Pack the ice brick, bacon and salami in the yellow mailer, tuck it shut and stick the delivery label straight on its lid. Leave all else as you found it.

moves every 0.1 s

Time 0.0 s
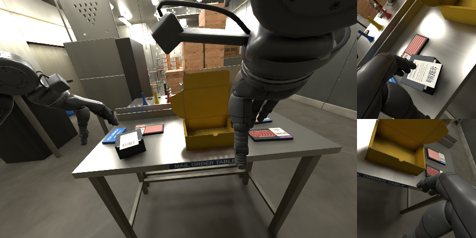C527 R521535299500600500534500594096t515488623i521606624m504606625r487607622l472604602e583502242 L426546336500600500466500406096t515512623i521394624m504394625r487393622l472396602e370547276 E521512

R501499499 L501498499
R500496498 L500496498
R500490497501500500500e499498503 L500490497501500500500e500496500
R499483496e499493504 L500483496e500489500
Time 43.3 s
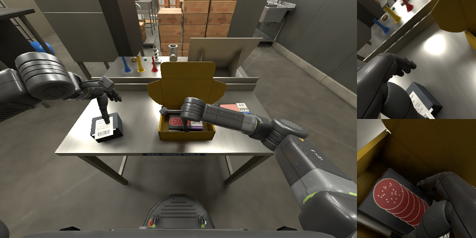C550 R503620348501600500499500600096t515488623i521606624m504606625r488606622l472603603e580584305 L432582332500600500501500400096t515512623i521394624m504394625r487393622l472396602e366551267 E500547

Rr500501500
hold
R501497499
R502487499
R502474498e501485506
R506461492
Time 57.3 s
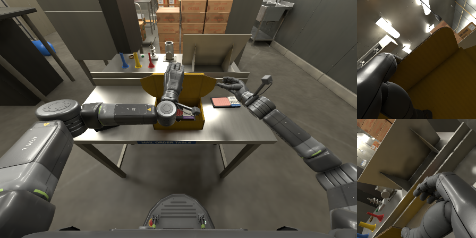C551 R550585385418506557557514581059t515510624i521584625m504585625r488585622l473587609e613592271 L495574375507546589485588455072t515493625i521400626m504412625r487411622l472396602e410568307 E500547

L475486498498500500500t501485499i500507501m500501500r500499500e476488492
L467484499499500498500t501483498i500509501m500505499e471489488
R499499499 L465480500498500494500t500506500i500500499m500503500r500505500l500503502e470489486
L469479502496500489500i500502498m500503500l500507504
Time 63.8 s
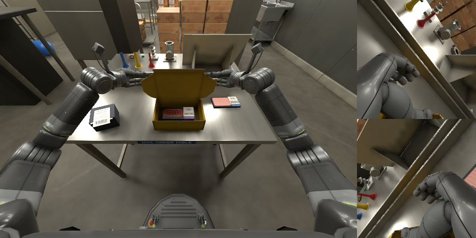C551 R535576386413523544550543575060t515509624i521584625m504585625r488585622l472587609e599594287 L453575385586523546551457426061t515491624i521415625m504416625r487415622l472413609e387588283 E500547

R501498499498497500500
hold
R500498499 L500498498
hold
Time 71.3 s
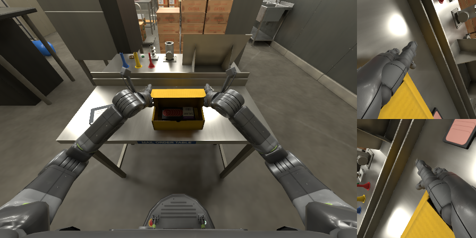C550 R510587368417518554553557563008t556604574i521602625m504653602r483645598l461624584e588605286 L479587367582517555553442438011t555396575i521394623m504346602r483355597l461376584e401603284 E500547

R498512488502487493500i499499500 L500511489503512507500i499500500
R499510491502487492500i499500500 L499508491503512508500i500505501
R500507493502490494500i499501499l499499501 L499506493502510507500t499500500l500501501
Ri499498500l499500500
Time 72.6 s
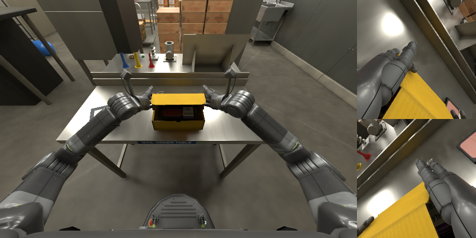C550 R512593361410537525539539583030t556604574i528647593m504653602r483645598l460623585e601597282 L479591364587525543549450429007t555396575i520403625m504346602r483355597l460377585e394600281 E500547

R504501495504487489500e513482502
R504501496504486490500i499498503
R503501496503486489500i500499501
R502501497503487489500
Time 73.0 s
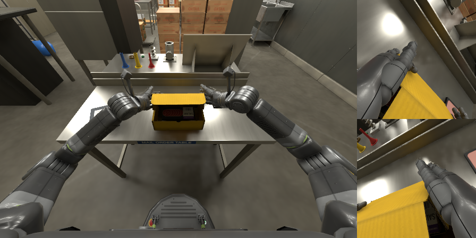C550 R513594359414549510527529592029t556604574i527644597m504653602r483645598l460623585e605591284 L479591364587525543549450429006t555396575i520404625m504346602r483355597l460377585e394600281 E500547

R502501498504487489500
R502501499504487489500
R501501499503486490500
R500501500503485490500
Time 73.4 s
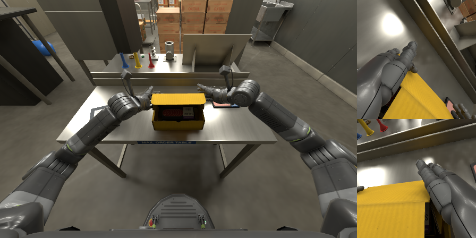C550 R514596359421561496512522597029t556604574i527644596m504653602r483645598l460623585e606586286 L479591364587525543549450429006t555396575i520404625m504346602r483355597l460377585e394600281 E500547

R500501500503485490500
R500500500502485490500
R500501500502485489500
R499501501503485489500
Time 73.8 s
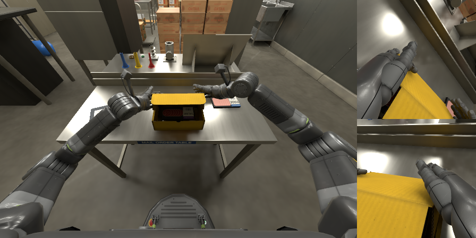C550 R515597359434573483494518598029t556604574i527644596m504653602r483645598l460623585e604582290 L479591364587525543549450429006t555396575i520404625m504346602r483355597l460377585e394600281 E500547

R499502501503485490500
R499503501502485490500
R499504501502484490500 L499497499500501500500
R498507501501484491500 L494488501502503505500
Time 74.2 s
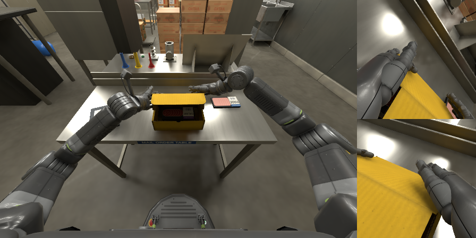C550 R515599359450582472474517595029t556604574i527644596m504653602r483645598l460623585e600579295 L478590364587525542549450428006t555396575i520404625m504346602r483355597l460377585e394600281 E500547

R498509502501484491500 L488478504503505510500
R497512502501484491500 L486474503503506513500
R496515503502484491500 L489476502503506514500
R496519505503486492500 L494479499504507514500
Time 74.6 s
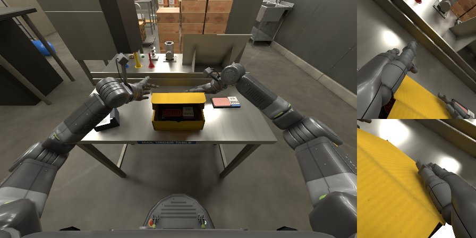C550 R514605360468587464455520587029t556604574i527644596m504653602r483645598l460623585e594578300 L474582365585540536551463422006t555396575i520404625m504346602r483355597l460377585e390591285 E500547

R495522507504490494500 L499481497504507515500e496477513
R494525509505494497500 L503482496504507515500e499477514
R493526510506498499500 L505482495505508516500
R494523508506500500500 L507484494505508516500
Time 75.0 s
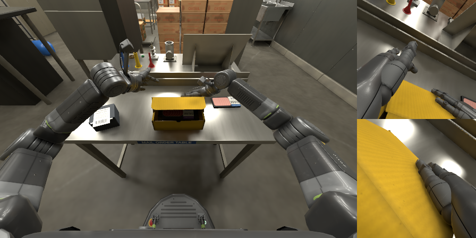C551 R512614365474591468449515585029t556604574i527645595m504653602r483645598l460623585e589580302 L474575363577556530548479415006t555396575i520404625m504346602r483355597l460377585e390582290 E500547

R495520505505501500500e498507498 L508485493504507516500
R498513502 L508487493504507515500
R500507500501500499500t498500502i500498502 L508489492504508515500
L509492492504508516500
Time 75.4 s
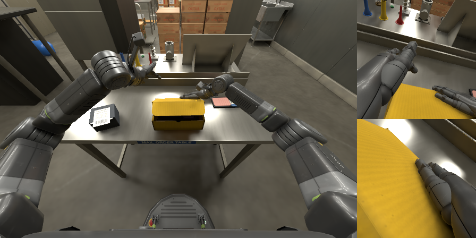C550 R511617367473592472449511586029t558604573i527644596m504653602r483645598l460623585e588582302 L477571360566570526542494409006t555396575i520404625m504346602r483355597l460377585e392575295 E500547

L509493492504507516500
Rt499499502 L510496492504507515500
Rt498499502i499499502 L510498491504507514500
Rt497500502 L510501489504507514500
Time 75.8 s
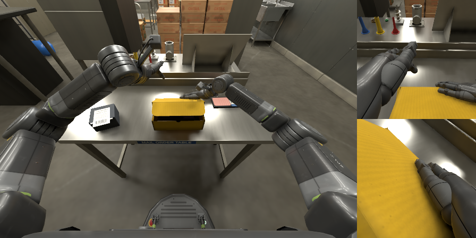C551 R511618367473592472449511586030t558603574i527644596m504653602r483645598l460623585e588582302 L481570357552582524532507406006t555396575i520404625m504346602r483355597l460377585e396569299 E500547

Rt496500502 L510502488504507515500
Ri500499501 L512504488504507514500
Rt496500502 L513506488504507514500
Rt496500502 L513509487504507514500e510491507
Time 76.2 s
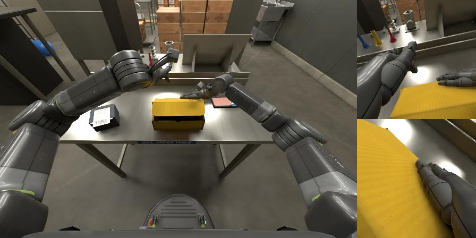C551 R511617367473592472449511586030t556604574i527644596m504653602r483645598l460623585e588582302 L485573352537590524520518404006t555396575i520404625m504346602r483355597l460377585e400566303 E500547

L514511486504507515500
Rt498500502i500498501 L514512485504506514500
L514513486503506513500
Rt496500502i500498502 L509508491502504508500
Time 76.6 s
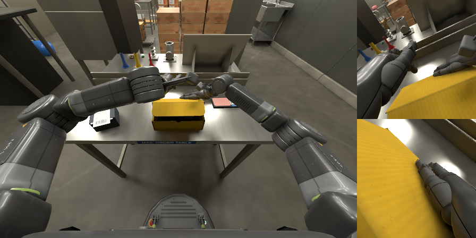C550 R511618367473592472449511586029t556604574i527643597m504653602r483645598l460623585e588582302 L490579347521594526507525403006t555396575i520404625m504346602r483355597l460377585e405564306 E500547

Rt496500503 L503503496
Ri500499501
Ri500498502 L499499499500500500500
Ri500498502
Rt498499502i500497503 Lt504502500i500498499m500501500
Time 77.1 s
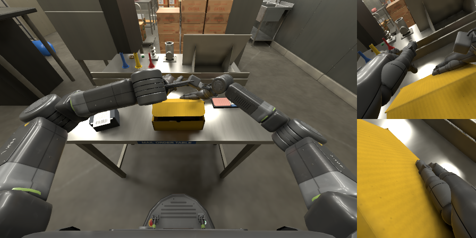C550 R511618367473592472449511586028t556604575i526642598m504653602r483645598l460623585e588582302 L490580347520594526507526404006t555396575i520404625m504346602r483355597l460377585e407564307 E500547

Lt524521509i500489496m500502501r500501501
Rt497500502 Lt529553525i500479491m500510505r501502502l501500500
L500499499t509585538i501473486m500516506r503509506l504499499
Rt496500502i500499502 Lt466601531m500515504r504509505l507499499
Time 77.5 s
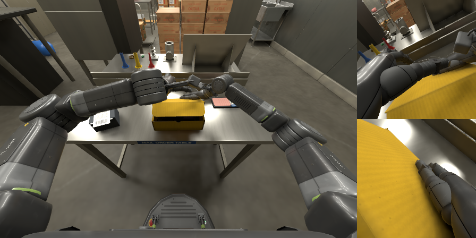C550 R511618367473592472449511586028t556604575i526641598m504653602r483645598l460623585e588582302 L490580347520594526507526404076t580461607i521380614m504360608r485361602l463376585e407564307 E500547

Lt433590508m500512501r504510504l508499500
Li500493495m500507500
Ri500500501 Lt468524490l502499500
Rt496500502 Lt490509493i500497497r500501500l501499499
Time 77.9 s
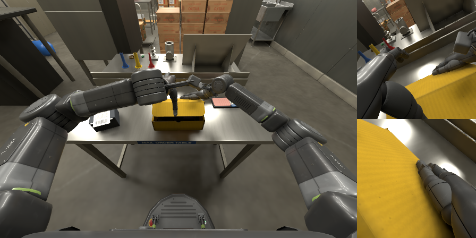C550 R511618367473592472449511586029t555604575i527644596m504653602r483645598l460623585e588582302 L490580347520594526507526404096t517534611i521371608m504370609r488369605l469376584e407564307 E500547

Ri500500501 Lt498504496
Rt497500502 L500501499t499502497
R500504496 L504511499
R499504496 L509522499
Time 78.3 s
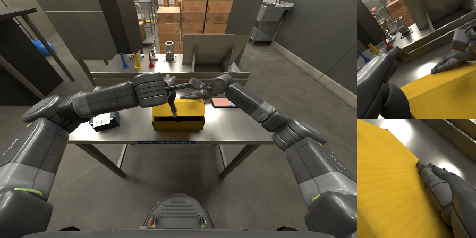C550 R511618367473592473450510586030t554604575i526645596m504653602r483645598l460623585e588582302 L492583347520594526507525404096t515536607i521370607m504370608r488369605l469375583e407565307 E500547

L509527500
R499504496t498500501i501498502 L506526503500499500500
L502524507502499500500e501511498
Rt499500501 L500521510504499500500
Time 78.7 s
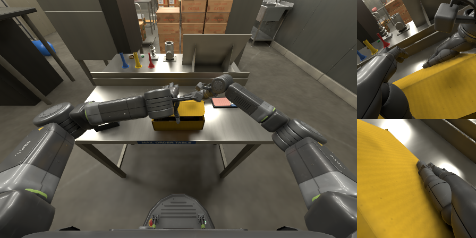C551 R510617367473592473450510586029t554604575i526645595m504653602r483645598l460623585e588582302 L494593349519594528507527404096t515536606i521370607m504370608r488369605l469375583e409571306 E500547

Rt499500501i501498501 L497517515507499500500
Ri501497503 L496511518509498500500
Rt499500500i501498501 L495504520511497500500
Rt500500501i501497502 L495496521511497500500
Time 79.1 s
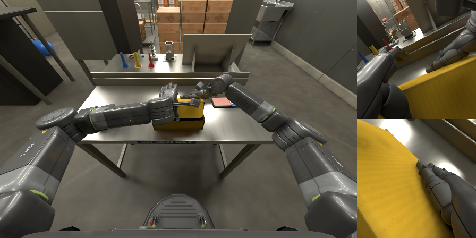C551 R510617367473592473450510586029t554604575i526645596m504653602r483645598l460623585e588582302 L492597357518590540510539408096t515537606i521370607m504370608r488369605l469375583e408574305 E500547

Ri502498501 L496492520513498500500
R500505495499499499500t501500500i502497501 L496491518514497500500e500500500
R500509496504499498500i502499499 L497496514513497500500e500502499
R500513497510499498500i502500497 L498500509512497500500t499500500e501505499
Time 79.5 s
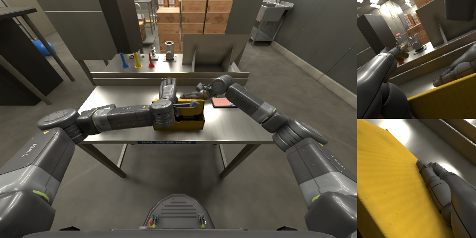C550 R510618368473594477450506586028t555605574i528643596m504653602r483645598l460623585e589582301 L491595364516581556513554417096t516537606i521370607m504370608r488369605l469375583e408575305 E500547

R499517497515499499500t499500501i500501499 L498503501509498500500
R499519497517499499500t501499501i499500501 L498504495506499499500
R500521498518499499500 L499502491505499499500
R500521499518498500500t500499502 L499499490
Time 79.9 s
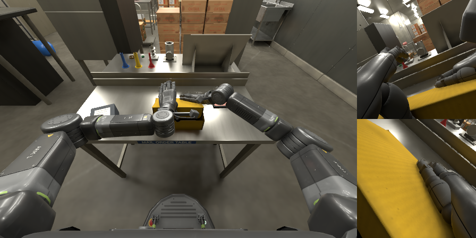C550 R510622370473596499449486585028t554605574i527643596m504653602r483645598l460623585e593586297 L491597362515576564514562423096t515537606i521370607m504370608r488369605l469375583e408579304 E500547

R502520500517495501500t502498502 L500493490499500500500
R503517501514494501500 L500486494495500500500
R503513501510496501500 L500482510493501500500
R504506500506498500500t503498502 L501484523492502500500e501482506
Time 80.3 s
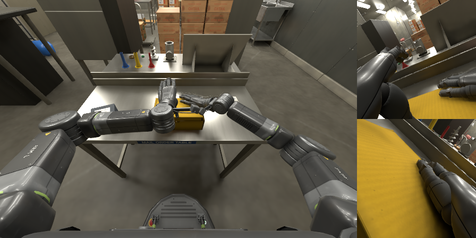C551 R511625372470594514445471578029t555605574i527644595m504653602r483645598l460623585e596590292 L491593363516580558514557419096t515537606i521370607m504370608r488369605l469375583e408577304 E500547

R510494498501500499500i499499502 L501496521495501500500
R519483497498500499500 L501510510497501500500
R529473493498499499500t501498502 L500518502
R534470487499498498500t499500500 L500516499500500500500
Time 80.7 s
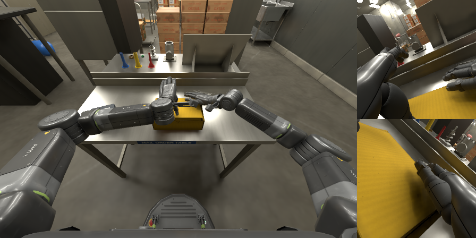C551 R519619370472595512443473578030t557603576i526643597m504653602r483645598l460623585e600587290 L491597367517582554512553416096t515537606i521370607m504370608r488369605l469375583e408576304 E500547

R537474479500498496500t499501499 L500513498
R537480473501497495500 L500511498
R536485472502497494500 L499510499
R533487473502497494500 L499509499t501500500
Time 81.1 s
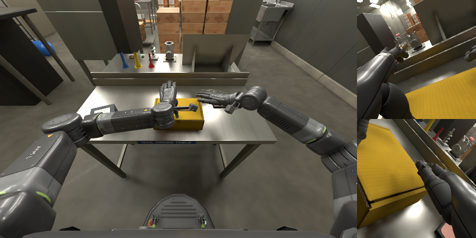C550 R535611360479597514438476575029t556604575i526643597m504653602r483645598l460623585e613579281 L491601367516582554513553416096t515536606i521370607m504370608r488369605l469375583e408579304 E500547

R527489478501497495500 L499506499e500501500
R522490482501498496500e517484482 L499505499
R519491486501498497500 L499504500
R516491488500498498500 L499504500
